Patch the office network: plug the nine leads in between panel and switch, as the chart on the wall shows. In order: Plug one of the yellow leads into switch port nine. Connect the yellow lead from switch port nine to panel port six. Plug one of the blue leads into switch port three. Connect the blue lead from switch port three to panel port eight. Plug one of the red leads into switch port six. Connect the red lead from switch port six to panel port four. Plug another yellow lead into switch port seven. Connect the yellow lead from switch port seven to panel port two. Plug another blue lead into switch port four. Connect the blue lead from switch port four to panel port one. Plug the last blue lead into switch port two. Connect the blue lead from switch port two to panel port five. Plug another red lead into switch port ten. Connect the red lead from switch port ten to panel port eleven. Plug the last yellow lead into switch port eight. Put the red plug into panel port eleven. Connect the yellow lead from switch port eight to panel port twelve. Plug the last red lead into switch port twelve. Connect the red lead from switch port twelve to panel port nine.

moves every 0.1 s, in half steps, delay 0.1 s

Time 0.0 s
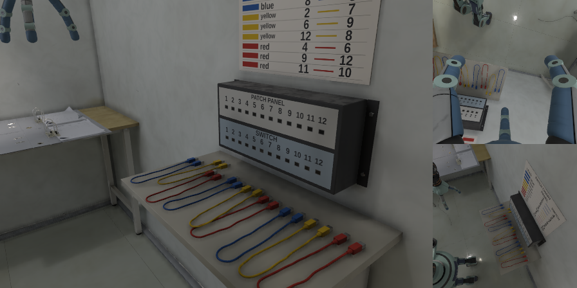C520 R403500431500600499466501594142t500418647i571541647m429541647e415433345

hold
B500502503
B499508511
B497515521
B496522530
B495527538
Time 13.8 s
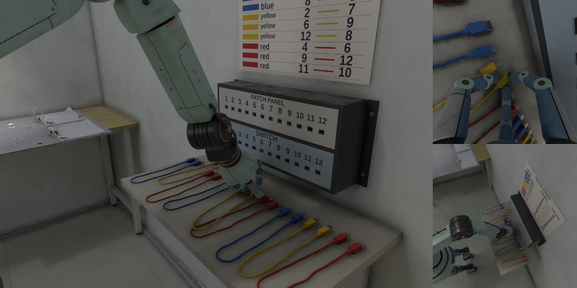C520 R522599435543578545590469469023t500479646i517510646m487512645e459475381

Rm498496502
Rt500504500i496498500
Rt500504501i496497500m494499502
Rt500498501i496497500
Ri496497500
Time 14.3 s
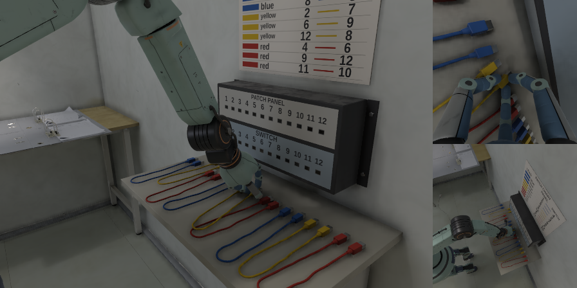C520 R522600435543578545590469469015t500485646i513508647m488509646e459476382

Ri495498500
Ri495498500
Ri497499500
Rt500502499i495498497m504497498
Rt500504498i492496495m507496497
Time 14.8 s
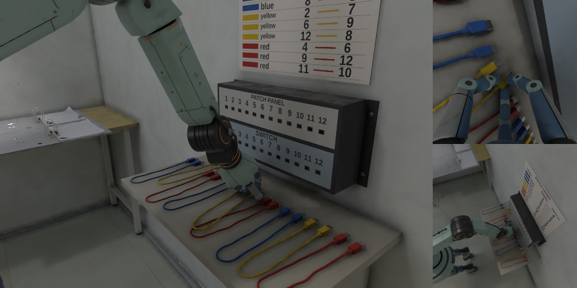C520 R523600435543578546590469469014t500484646i509505648m485509646e459476382

hold
R498502499
R495496497t500503499
R491486494i494497497
R484472490t500504499i496498498m506496497
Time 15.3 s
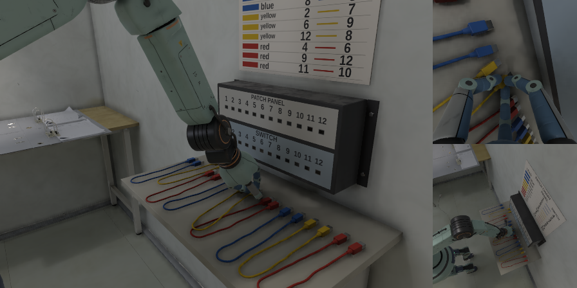C520 R522599435543578546590469469008t500485645i505503645m487508646e459475381

R481460487t500505498m507494496
R479454486t500506498
R483458487
R488468491i499499500
R493480496m506493496
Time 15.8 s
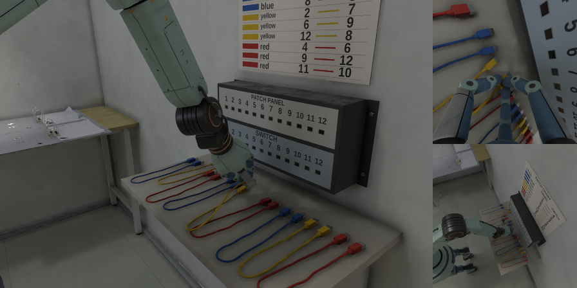C520 R517589431543578546590469469007t500486646i504502644m488508645e454466378

R498492499
hold
hold
hold
R507484481505504495500i500499500m505492496
R514468462513510491500
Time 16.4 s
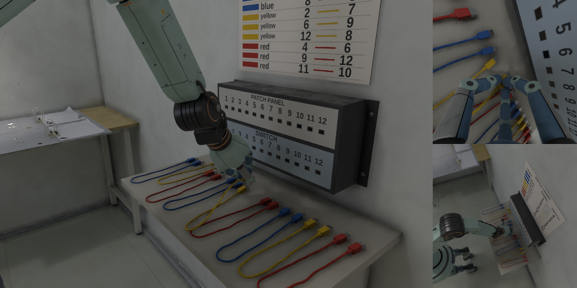C520 R517587431543578545590469469006t500486646i504502645m488508645e452463377

R520452445520516487500t499506497i501500500
R530446440523520483500
R542456459517516484500t499507496m506492495
R549474486509512488500t499508496i499499500m508491495
R545490510506506493500t499507496i501500500m507491495
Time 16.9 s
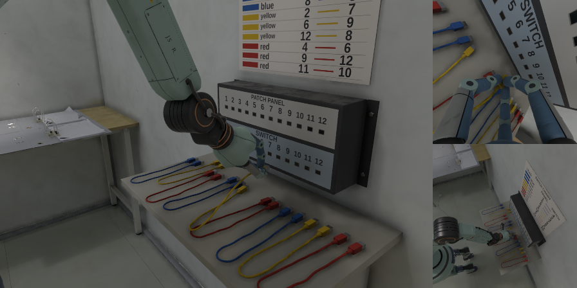C520 R524575419558564550580465452007t500486646i505502644m487508645e451458369

R535500517t499507497m506492496
R517502513t499507497
R505500505t499507497
Rt500504498i501501501m503495497
Rt500503499i498499499m503496498
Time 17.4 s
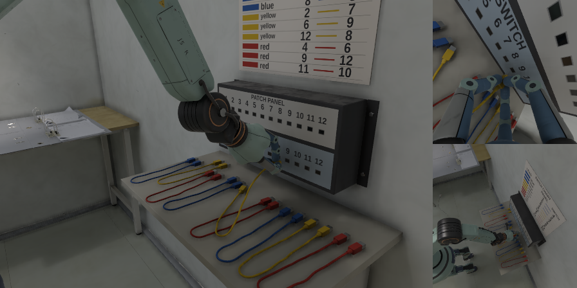C520 R532574422561561550578464449007t500486645i505502644m487508645e454460370

R502502501498500499500
R511502505490500506500
R518502511485498511500i500501500m503495498
R514500510488498507500t500504498m504495498
R509500504
